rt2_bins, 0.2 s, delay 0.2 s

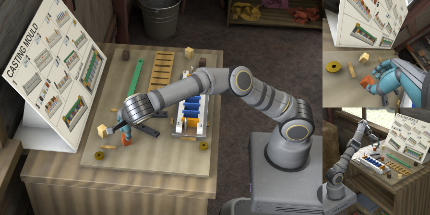R 562 125 61, 0 0 -100, 42 -91 0, 28, tips 13 19 105, 20 60 105, 5 59 105. Base. Camera 360 1114 1112, 7 -72 -69, -100 -9 -1

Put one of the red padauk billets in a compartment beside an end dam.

0 128 127 128 128 128 128 214 128 130 128 128 125 128 128 126 128 128 128 128
